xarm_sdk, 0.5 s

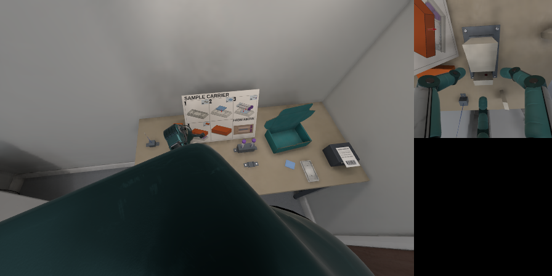R 121 477 898, -12 5 -99, -79 -61 6, 74, tips 0 -46 153, 39 23 152, -39 23 153. Base. Head 64 60. Camera 59 60 1690, 22 45 -87, 90 -44 0
arm.set_servo_cartesian([120.5, 477.5, 897.6, 176.4, 6.2, -52.4])
arm.set_gripper_position(428)
arm.move_thumb(0.0, -46.1, 152.6)
arm.move_index(39.3, 22.7, 152.5)
arm.move_middle(-39.0, 22.5, 152.7)
base.move(0.0, 0.0, 0.0)
head.move(64.0, 60.0)

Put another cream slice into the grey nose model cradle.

arm.set_servo_cartesian([71.4, 488.1, 923.5, 172.7, 9.7, -71.9])
arm.set_gripper_position(446)
arm.move_thumb(0.0, -47.4, 152.6)
arm.move_index(40.9, 23.7, 152.4)
arm.move_middle(-40.6, 23.6, 152.7)
base.move(0.1, 0.0, 0.0)
